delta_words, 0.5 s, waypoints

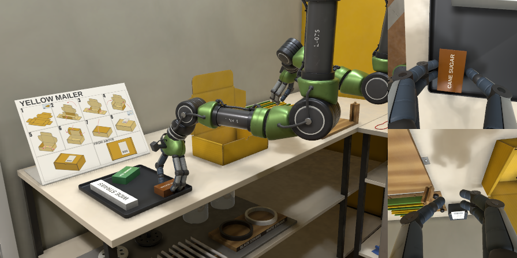R 335 340 1550, -28 91 32, -75 0 -67, 28, tips 0 -23 145, 12 22 146, -12 22 146. L -97 479 1072, -15 96 -22, -67 7 74, 52, tips 0 35 145, 12 -34 146, -12 -34 147. Base. Camera 1306, -1 28 96, 100 5 0

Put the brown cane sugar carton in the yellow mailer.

R right 0 tipaway 0 close 1t500500500i500499500m500500500 L right 0 close 23t500487497i500511499m500511498 B500500500
